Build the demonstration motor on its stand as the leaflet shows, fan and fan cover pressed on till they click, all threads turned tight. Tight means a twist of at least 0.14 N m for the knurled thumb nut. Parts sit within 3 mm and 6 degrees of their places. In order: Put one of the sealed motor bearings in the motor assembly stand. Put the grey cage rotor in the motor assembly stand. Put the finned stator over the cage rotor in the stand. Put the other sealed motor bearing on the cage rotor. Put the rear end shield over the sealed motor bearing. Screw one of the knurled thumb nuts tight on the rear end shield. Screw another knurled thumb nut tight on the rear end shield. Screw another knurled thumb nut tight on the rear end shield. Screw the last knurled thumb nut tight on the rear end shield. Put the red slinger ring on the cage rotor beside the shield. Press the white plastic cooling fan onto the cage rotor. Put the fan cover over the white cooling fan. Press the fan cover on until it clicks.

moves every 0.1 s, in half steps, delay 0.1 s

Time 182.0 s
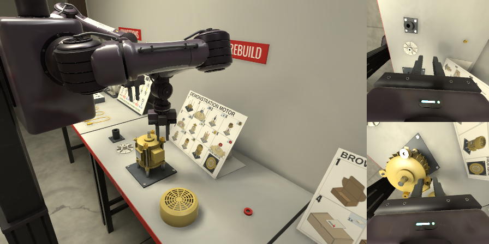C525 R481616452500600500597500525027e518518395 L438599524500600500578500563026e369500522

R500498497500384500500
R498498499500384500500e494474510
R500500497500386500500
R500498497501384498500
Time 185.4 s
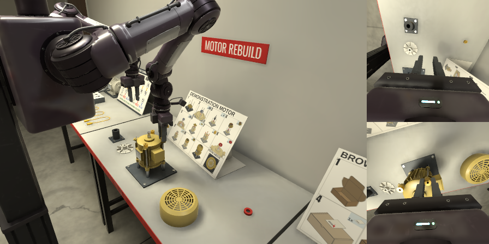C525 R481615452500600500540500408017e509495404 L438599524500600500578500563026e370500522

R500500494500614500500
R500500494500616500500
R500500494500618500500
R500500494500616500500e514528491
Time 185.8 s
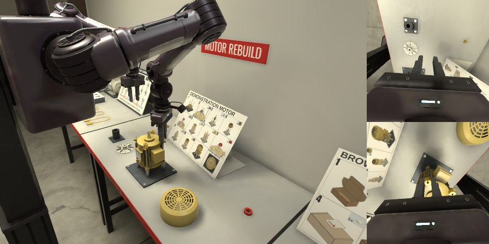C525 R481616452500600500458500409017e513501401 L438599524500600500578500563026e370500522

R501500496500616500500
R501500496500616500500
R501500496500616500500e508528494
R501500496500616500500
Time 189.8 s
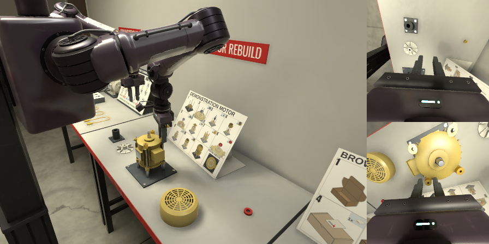C525 R481616452500600500453500588027e514505399 L438599524500600500578500563026e370500522

R500498497500390500500e485472514
R498498496500388500500e489482509
R498498496500388500500e497494503
R500500497502390501500e500502500
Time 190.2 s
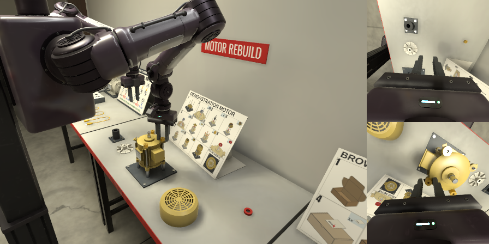C525 R481616452500600499401500512027e511499402 L438600524500600500578500563026e370500522

R501500498503388500500e500500500
R500500497501388498500e503506500
R500498497500388500500
R500498497500388500500e500502500
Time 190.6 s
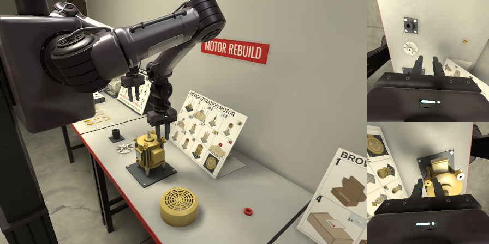C525 R481616452500600500420500441027e512500402 L438599524500600500578500563026e370500522

R498498499500388500500e502504501
R498500496500390500500
R500500497501390498500
R498498499500414500500
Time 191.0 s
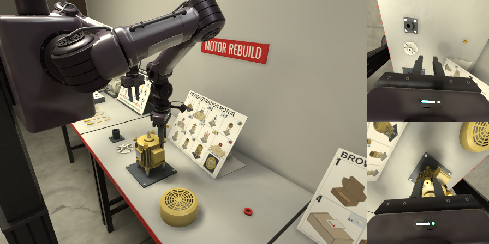C525 R481616452500600500492500400027e511498402 L438599524500600500578500563026e370500522

R500498497500460500500
R500500497500490500500
hold
R500498497
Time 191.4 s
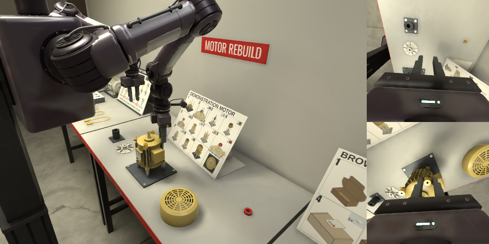C525 R481616452500600500531500405027e509496404 L438599524500600500578500563026e370500522

R500498497500500500473
hold
hold
hold
hold
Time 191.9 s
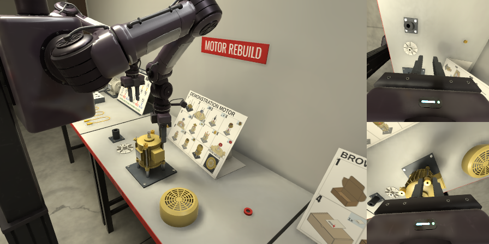C525 R481616452500600500531500405018e509496404 L438599524500600500578500563026e370500522

hold
R500500494500528500500
R500500494500574500500
R500500494500606500500e515526489
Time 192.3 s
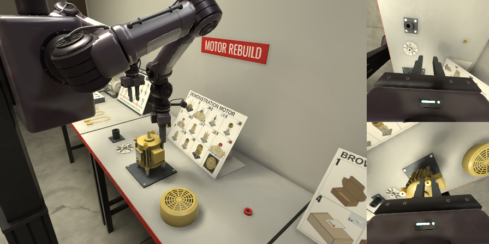C525 R481616452500600500523500403016e510496403 L438599524500600500578500563026e370500522

R501498496500616500500
R501498496500616500500
R498498496500616500500
R500498497502616501500e512526489
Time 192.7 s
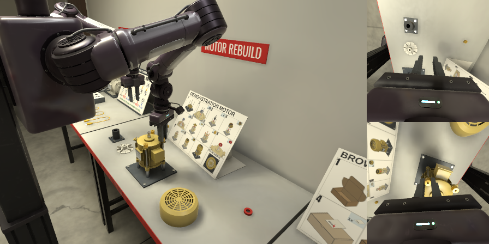C525 R481616452500600500443500418016e513502400 L438599524500600500578500563026e370500522

R500498497502616501500
R500498497500618500500
R500498497500618500500
R500498497500616500500
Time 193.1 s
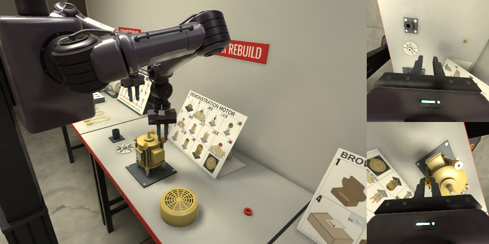C525 R481616452500600500400500505016e516510397 L438599524500600500578500563026e370500522

R501498496500616500500e507520492
R501498496500618500500
R501498496500618500500
R503498497500618500500
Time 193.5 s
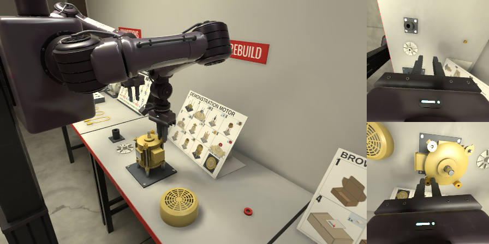C525 R481616452500600500432500573016e517514396 L438599524500600500578500563026e370500522

R503498497500620500500e504520495
R501500496500610500500
R498500496500590500500
R498500496500578500500e498492506
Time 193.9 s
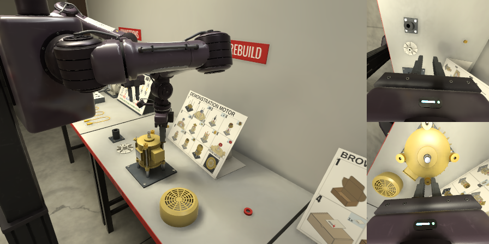C525 R481616452500600500512500599016e518519394 L438599524500600500578500563026e370500522

R498500496500578500500
R498500496500576500500
R498500496500576500500e501508498
R500500497502574501500e499488502
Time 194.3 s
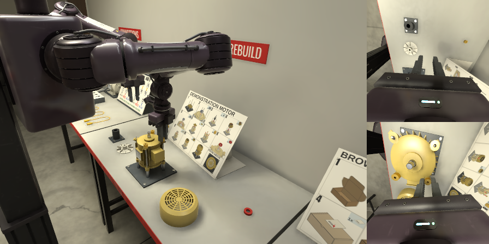C525 R481616452500600500566500575017e519520394 L438599524500600500578500563026e370499522

R500500497502574501500
R498498499500578500500
R498498499500578500500e500508503
R500498500500576500500e499492504
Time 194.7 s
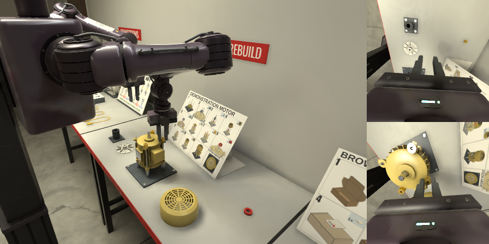C525 R481616451500600500598500521017e519520394 L438599524500600500578500563026e370499522

R501500498500574500500e498488506
R501500498500574500500
R501498498500576500500
R501498496500560500500
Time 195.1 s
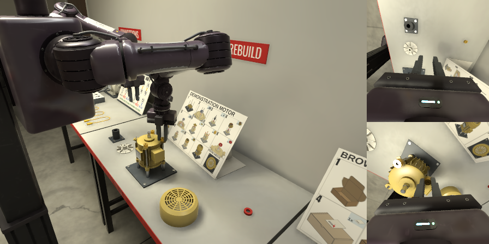C525 R481616452500600500596500472017e518519395 L438599524500600500578500563026e370500522

R501498496500530500500
hold
hold
hold
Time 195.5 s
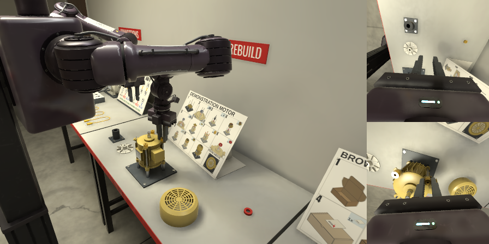C525 R481616452500600500585500447017e519521394 L438599524500600500578500563026e370500522

R501500496500500500510
hold
hold
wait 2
R500498497
